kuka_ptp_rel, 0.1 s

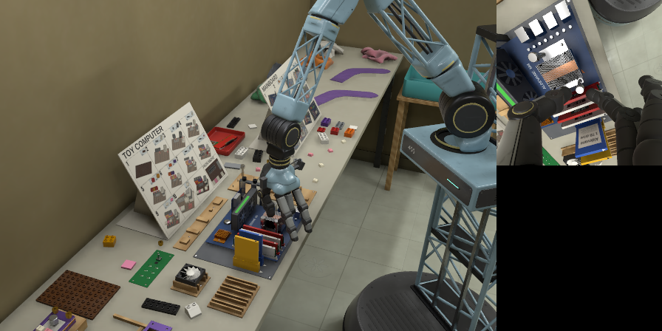R joints 27 38 26 121 -37 29 -84, 606 -56 83, 0 -2 -100, -37 93 -2, 23, tips 0 -25 175, 30 103 172, 0 22 178, -30 108 170. Torso joints 516. Camera 1098 1171 1015, -27 -82 -50, -95 30 1

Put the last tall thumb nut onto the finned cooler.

PTP_REL {A1 2.71, A2 -0.94, A3 1.41, A4 -0.22, A5 0.58, A6 1.38, A7 -3.33}
GRIP(23.5)
SET_index({index_x 0.0, index_y 5.3, index_z -3.9})
SET_ring({ring_x 0.0, ring_y 4.1, ring_z -3.5})
